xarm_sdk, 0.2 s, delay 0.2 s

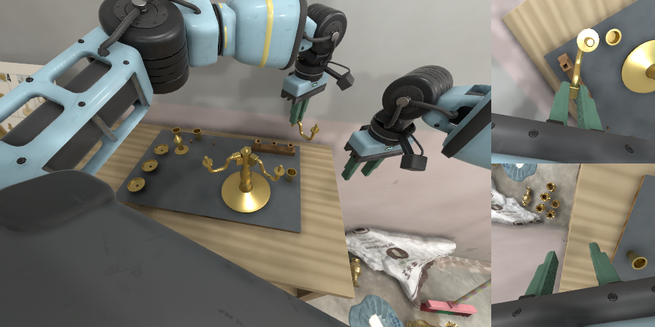R 543 -92 128, -1 0 -100, -63 78 0, 45. L 626 94 176, 1 2 -100, -89 45 0, 12. Base. Head 26 50. Camera 173 33 492, 58 28 -76, 43 -90 0
right.set_servo_cartesian([542.5, -92.3, 127.9, 179.7, -0.5, -141.2])
right.set_gripper_position(345)
left.set_servo_cartesian([626.3, 93.6, 176.4, -179.9, 1.0, -116.8])
left.set_gripper_position(94)
base.move(0.0, 0.0, 0.0)
head.move(25.7, 49.8)

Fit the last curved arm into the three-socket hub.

right.set_servo_cartesian([542.4, -92.1, 127.4, 179.7, -0.5, -141.1])
left.set_servo_cartesian([587.0, 104.7, 251.3, -180.2, 0.8, -68.1])
left.set_gripper_position(1)
base.move(0.1, -0.1, 0.0)
